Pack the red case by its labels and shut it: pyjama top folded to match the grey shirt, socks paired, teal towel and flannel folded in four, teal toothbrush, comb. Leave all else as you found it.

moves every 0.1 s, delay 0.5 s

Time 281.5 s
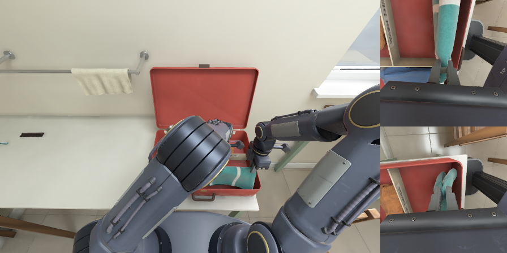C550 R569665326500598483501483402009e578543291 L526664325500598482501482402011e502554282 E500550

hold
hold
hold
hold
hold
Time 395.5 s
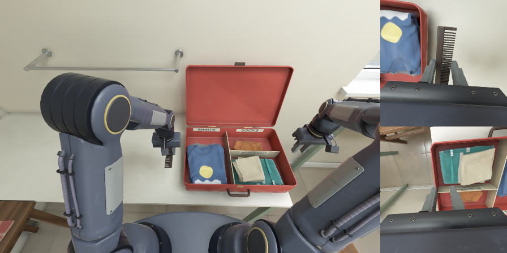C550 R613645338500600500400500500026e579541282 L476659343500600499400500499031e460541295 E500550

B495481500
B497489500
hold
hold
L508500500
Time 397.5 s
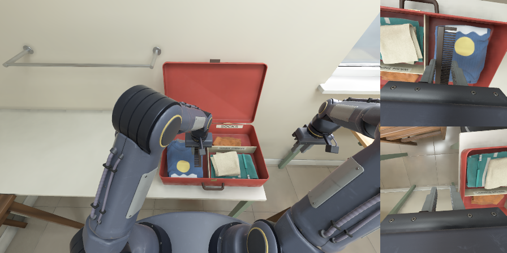C550 R613645338500600500400500500026e583541281 L511663346500600500400500499031e483549296 E500550

L532518502
L528520501
L521520501
L516522501
L512524500
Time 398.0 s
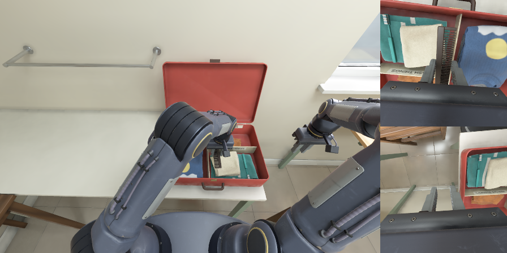C550 R613645338500600500400500500026e583541281 L534670348500600500400500499031e497560298 E500550

L509524500
L506524500
L504521500
L502512499
hold
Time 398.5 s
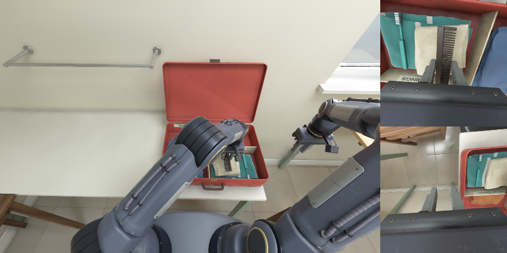C550 R613645338500600500400500500026e583541281 L547682349500600500400500499031e507574301 E500550

hold
hold
hold
hold
L499500499
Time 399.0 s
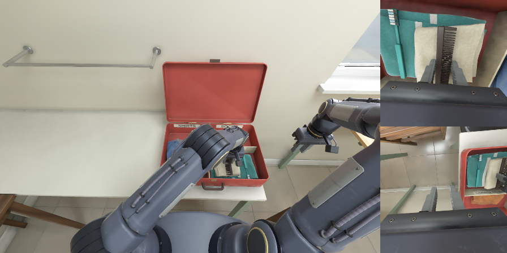C550 R613645338500600500400500500026e582541281 L550692349500600500400500499031e510583303 E500550

L499501499
L499502499
L499503499
L499503499
L499503500
L499503500
L499503499
L499498499
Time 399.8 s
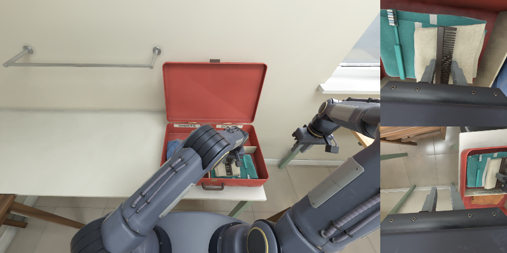C550 R613645338500600500400500500026e583541281 L550692349500600500400500499031e511583303 E500550

hold
hold
hold
hold
hold
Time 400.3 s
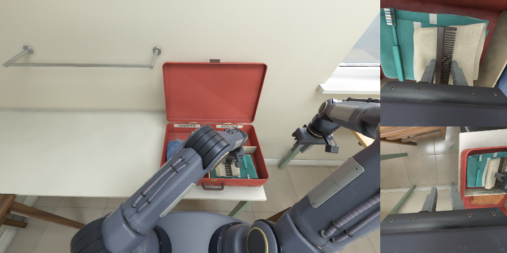C550 R613645338500600500400500500026e583541281 L550694350500600500400500499031e511585304 E500550

L500500499500500500510
L500500499500500500507
hold
L499499499
hold
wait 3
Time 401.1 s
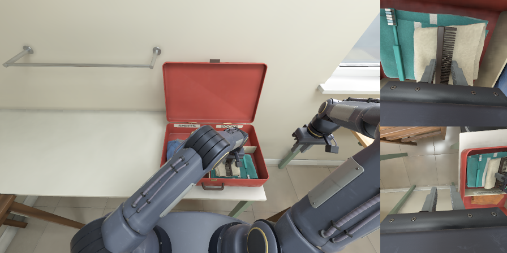C550 R613645338500600500400500500026e583541281 L550694349500600500400500499031e511584304 E500550

hold
hold
hold
hold
hold
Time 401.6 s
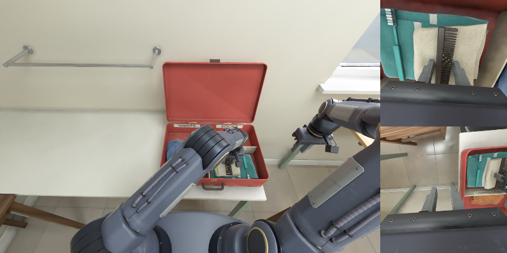C550 R613645338500600500400500500026e583541281 L550693349500600500400500499038e511584304 E500550

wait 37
L499499499500500500505
hold
hold
L499498499
L499497499
L499495499
L499491499
L498484499
L497478499
L494476499
L492475499500501500504
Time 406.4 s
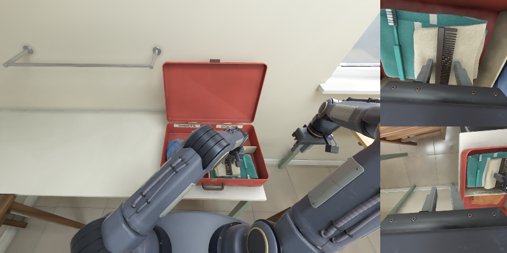C550 R613645338500600500400500500026e583541281 L550693349500600500400500499043e511584303 E500550

L490474498
L489474498500500500507
L486476498500500500500
L483477498500500500503
L479480498
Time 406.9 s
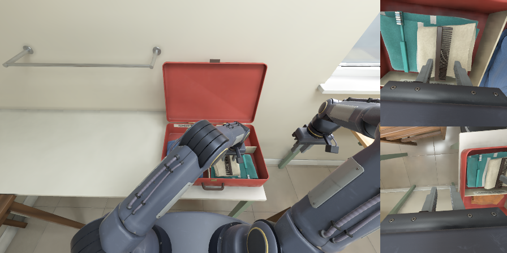C550 R613645338500600500400500500026e582541281 L548683349500600500400500500043e508578302 E500550

L476484498500500500505
L471486499
L467486498500500500504
L461486498
L457487498500500500505
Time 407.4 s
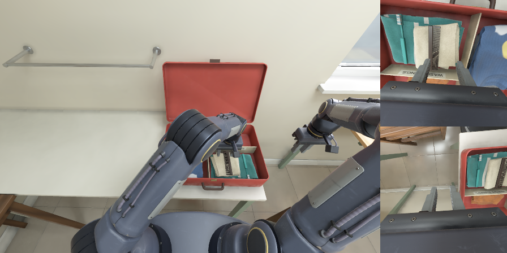C550 R613645338500600500400500500026e583541281 L542670349500600500400500500053e502566299 E500550

L453489498
L451489498500500501505
L448490497
L447491497500500500505
L447491497
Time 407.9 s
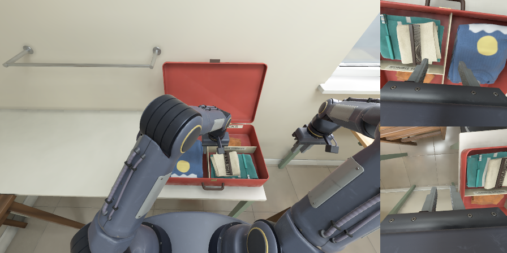C550 R613645338500600500400500500026e583541281 L524663348501600500400501500067e492556297 E500550

L448492497500500500505e472488495
L449493497
L451493497500500501505
L451493497
L452493496500500500504
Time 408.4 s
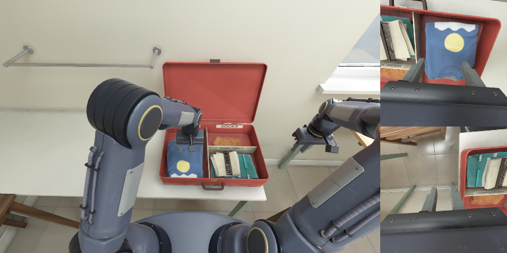C550 R613645338500600500400500500026e583541281 L497658347501600500400501500077e475546296 E500550

L453493496
L454494496499500500504
L456495496
L456495496500500501504
L459495495
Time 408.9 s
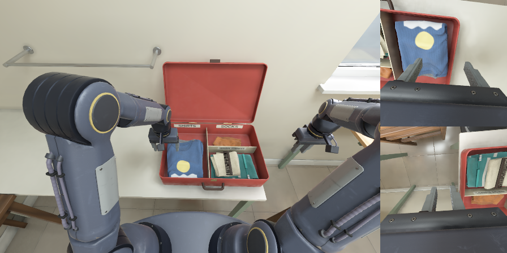C550 R614645338500600500400500500026e583541282 L471654346500600500400500500091e459540292 E500550

L460496495500500500503
L462497496
L464497496500500500503
L465497496
L469498496500500501503
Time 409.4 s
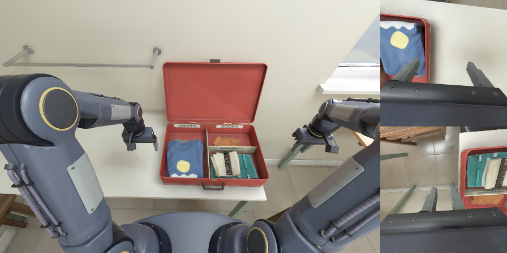C550 R614645338500600500400500500026e583541282 L447652344500600500400500501099e445538289 E500550

L471498496
L473498496500499500500
L475499497
L480499498
L489499498
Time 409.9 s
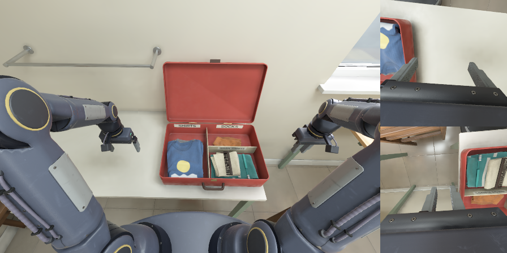C550 R614645338500600500400500500026e583541282 L428650342500600500400500501108e436537285 E500550

hold
hold
hold
hold
hold
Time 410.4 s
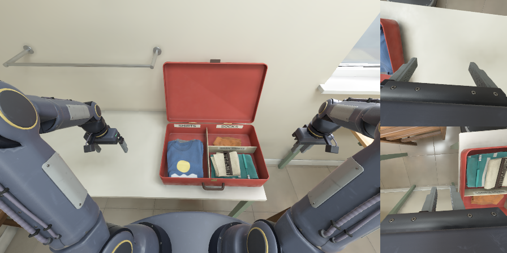C550 R614645338500600500400500500026e583541282 L415650340500600500400500500108e431538285 E500550

L501500499
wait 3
R493494503502500500500
R486489507504500500504
R482486510505500500500
R481486511506500500507
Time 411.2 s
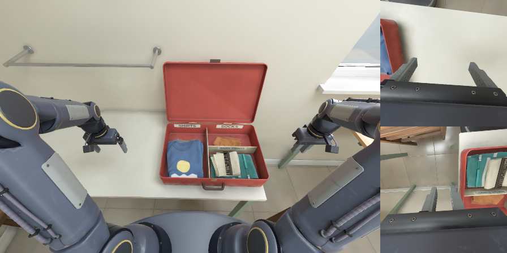C550 R614645338500600500400500500026e583541282 L415650340500600500400500500108e431538285 E500550

R479484513507500500500
R478483515507500500504
R476482516507500500500
R475481517507500500503
R473479519508500500500
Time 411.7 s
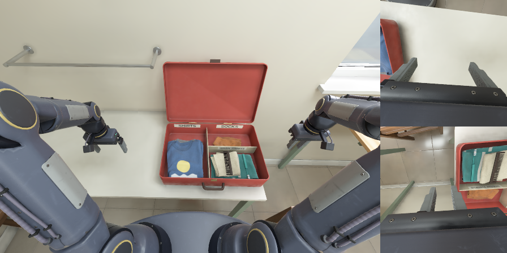C550 R608640342500600506400500500033e582539279 L415650340500600500400500500108e431538285 E500550

R473479520509500500504
R472478521510500500500
R470477523510500501505
R470476525510500501500
R470476525510500500504
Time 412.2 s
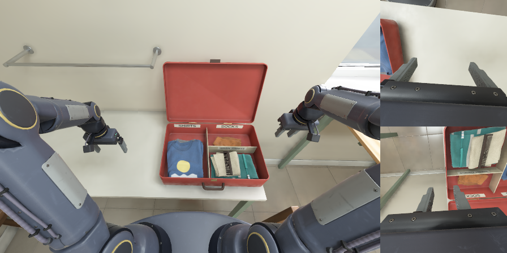C550 R595631351500598519400500500040e580537273 L415650340500600500400500500108e431538285 E500550

R469476526510500500500
R470476526509500500503
R469474527508500500500
R469472528508499500504
R470472529508499500500
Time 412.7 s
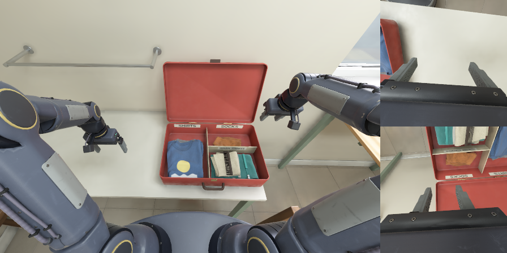C550 R580619364500593536400500500053e578535270 L415650340500600500400500500108e431538285 E500550

R470472529508500500504
R471474528508500500500
R472475529508500500503
R474478529507500500500
R475481529507500500504
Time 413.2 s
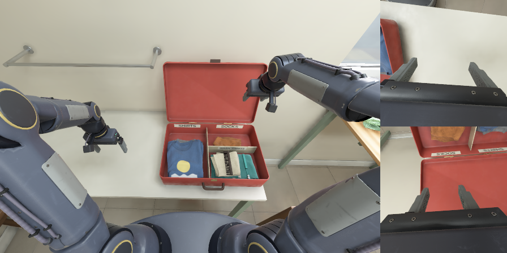C550 R563605379500587550400500500060e574535273 L415650340500600500400500500108e431538285 E500550

R477485529507500500500
R478488529507500500500
R480492529507500500500
R483494529506500500500
R485496528505500500500
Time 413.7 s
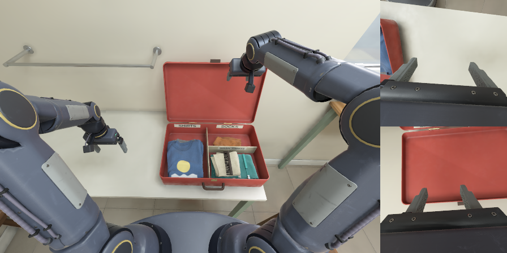C550 R548593395500579561400500500071e566536282 L415650340500600500400500500108e431538285 E500550

R486497527505500500500
R488498525504500500500
R490498524504500501500
R491498522
R492499519503499500500
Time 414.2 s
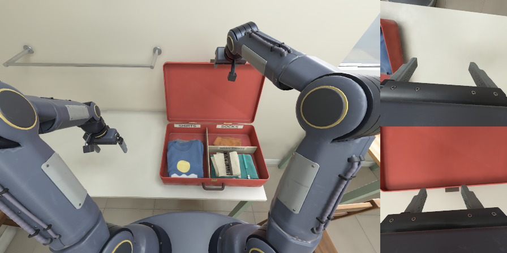C550 R537588411500572569400500500071e558540293 L415650340500600500400500500108e431538284 E500550

R495499511
hold
L501499499
hold
hold
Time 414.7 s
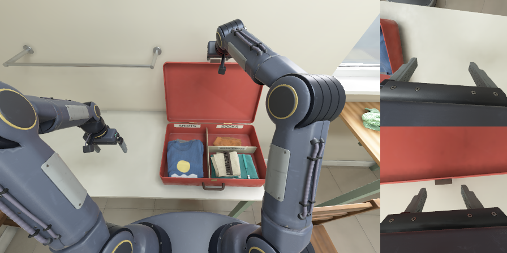C550 R530587425500568573400500500071e551547304 L415650340500600500400500500108e431538284 E500550

hold
R501500500
R502501502500501500500
R502502503
R502502504
R502501504
R501502503
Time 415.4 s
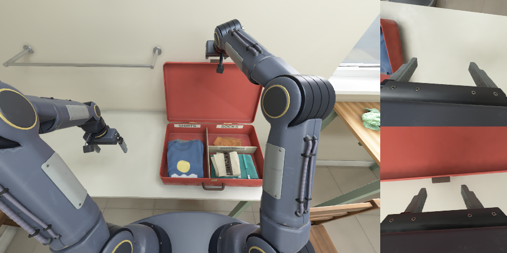C550 R530587427500567574400500499071e550549307 L416650340500600500400500500108e431538284 E500550

R501502503
R501502504
R502502504501501500500
R502502503
R501502503
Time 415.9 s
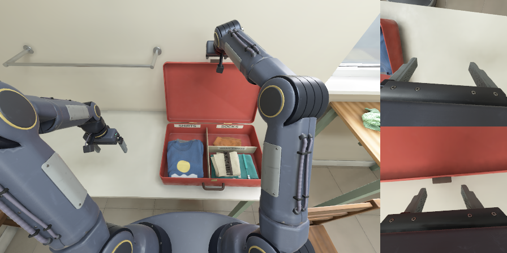C550 R530588429500567574400500500071e549550309 L416650340500600500400500500108e431538284 E500550

R501503503
R501503503
R502502503
R501502503
R501503504500501500500
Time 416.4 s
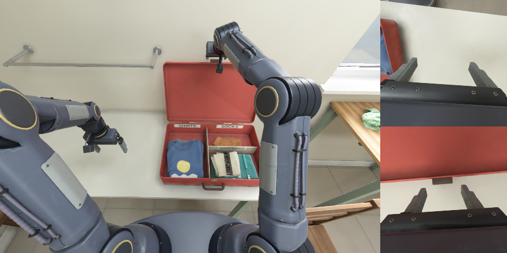C550 R531590432501567575400500501071e548552311 L416650340500600500400500500108e431538284 E500550

R501503504
R501503503
R501503502
R501503503
R501502503500500500497
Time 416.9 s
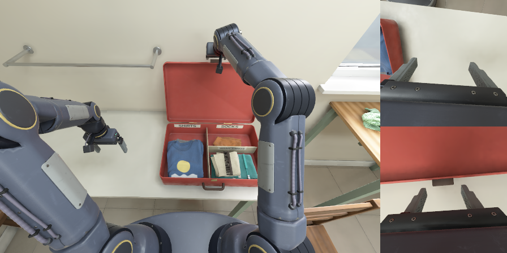C550 R531592434501567575400500501071e548555313 L416650340500600500400500500108e431538284 E500550

R501503503
R501503503
R500503503
R500503502
R501503502
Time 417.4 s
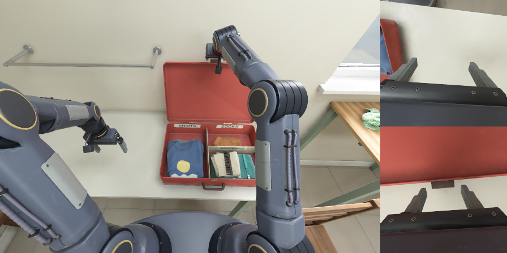C550 R531594437502567574400500502071e547557316 L416650340500600500400500500108e431538284 E500550

R501503503
R500504503
R500504502
hold
hold
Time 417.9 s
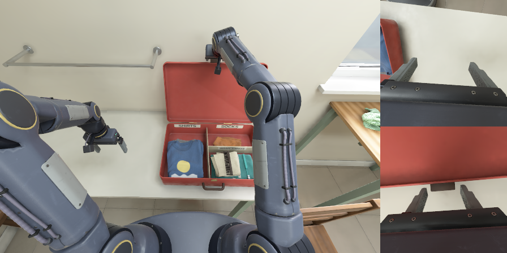C550 R531596439502567574400500502068e547560318 L416650340500600500400500500108e431538284 E500550

hold
hold
hold
R501499498
hold
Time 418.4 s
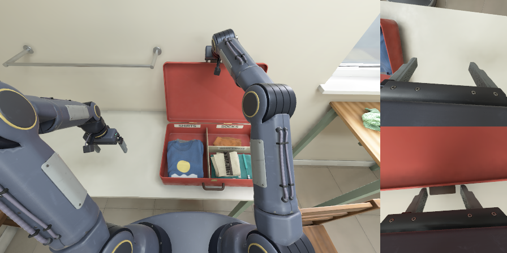C550 R531598441502567574400500502068e546562320 L416650340500600500400500500108e431538284 E500550

hold
R502499498500500500493
R503499498
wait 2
R500499499500500500493
hold
R501500499500500500493
hold
R502499498500500500493
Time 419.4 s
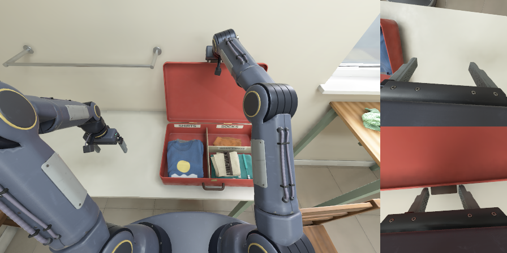C550 R532598440502567574400500502061e546562320 L416650340500600500400500500108e431538284 E500550

hold
hold
hold
hold
hold
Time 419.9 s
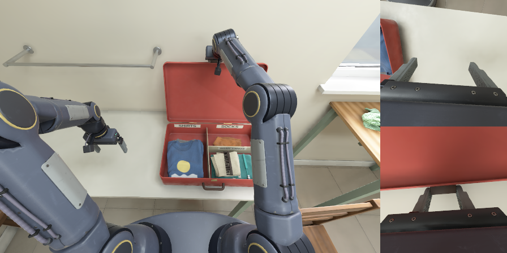C550 R531598441502567574400500502050e547562320 L416650340500600500400500500108e432538284 E500550

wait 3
R501498495
R501497492
R501496488499500500500
R502495485498500500500
R501494482497500500500
R501493479497500501500
R501492475496500501500
R501492470495500500500
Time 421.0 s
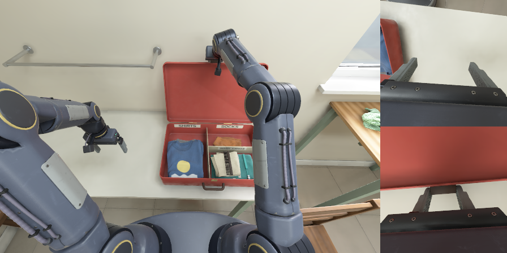C550 R531597439501567574400500502050e547560318 L416650340500600500400500500108e431538284 E500550

R501492466494500501500
R500493464494500501500
R500494464495500500500
R500495463494501501500
R500496462494500501500
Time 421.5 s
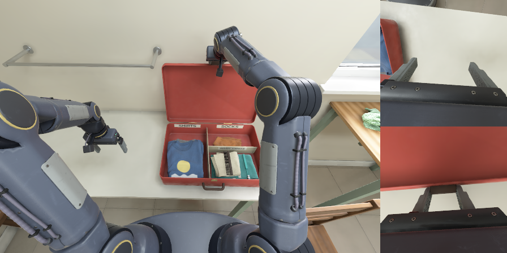C550 R531594429501570571400500502050e549552311 L416650340500600500400500500108e432538284 E500550

R500496461494500501500
R500497462495500501500
R500497463495501501500
R500498465495501500500
R500500468496500501500
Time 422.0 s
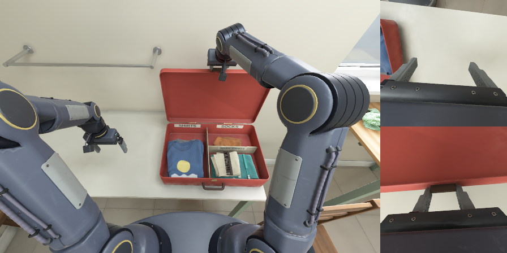C550 R531592410501577564400500502050e553542298 L416650340500600500400500500108e431538284 E500550

R500503473496500501500
R500501476496500500500
R500499479497500500500
R500499482498500501500
hold
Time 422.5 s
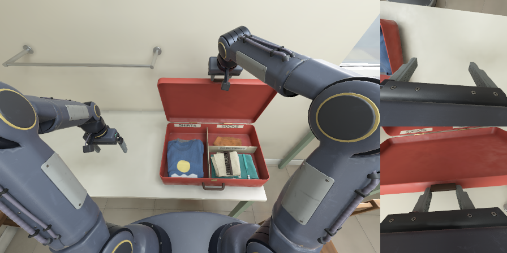C550 R531594391501583556400500502050e557536286 L416650340500600500400500500108e431538284 E500550

R501497495
hold
hold
R500498497
R500501497
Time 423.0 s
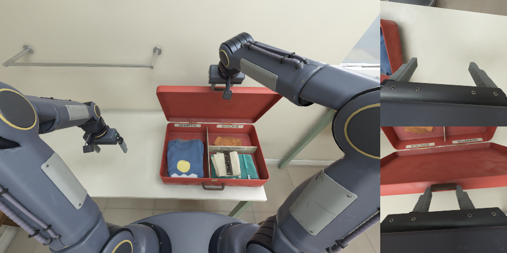C550 R531596381501585552400500502050e561534279 L416650340500600500400500500108e431538284 E500550

R500502497499500500500
R500502496
R500504495
R500505494499500501500
R500506493498500501500
R500507491
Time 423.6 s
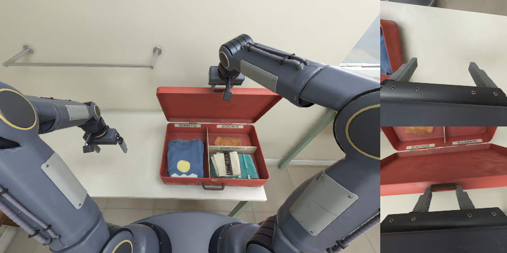C550 R531597381501585552400500502050e561534279 L416650340500600500400500500108e431538284 E500550

R500508488497500501500
R500508486
R500507485497500501500
R500507485497501501500
R500506485497501501500
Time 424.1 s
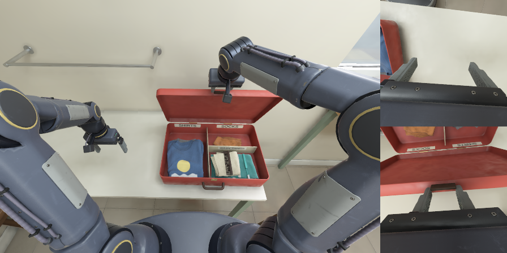C550 R530598379501586551400500501050e562534279 L416650340500600500400500500108e431538285 E500550

R500505486
R500504488498500501500
R500502491
R500500494
hold
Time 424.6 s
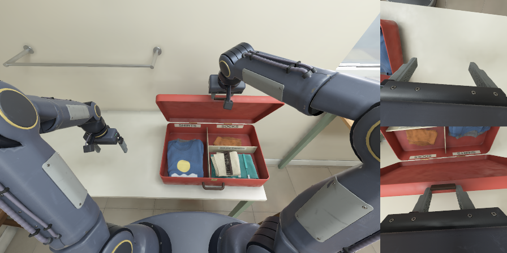C550 R530601372501588548400501501050e564533275 L416650340500600500400500500108e431538285 E500550

hold
hold
R500499499
R500501499
R500502499
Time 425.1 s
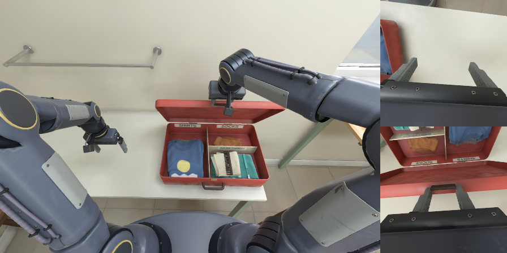C550 R530603367501589546400500502050e565533273 L416650340500600500400500500108e431538285 E500550

R500503500
R500504501499500500500
R500506502
R500506502
R500507502
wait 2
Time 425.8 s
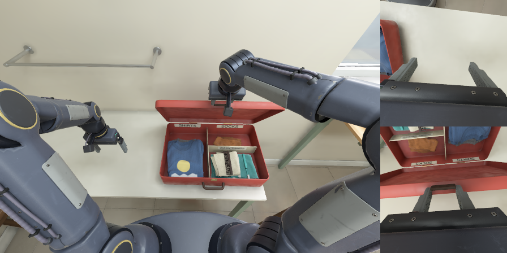C550 R530604368501589545400500502050e565533273 L416650341500600500400500500108e431538285 E500550

R500506502
R500505501
hold
R500505501
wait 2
R500505501500500500508
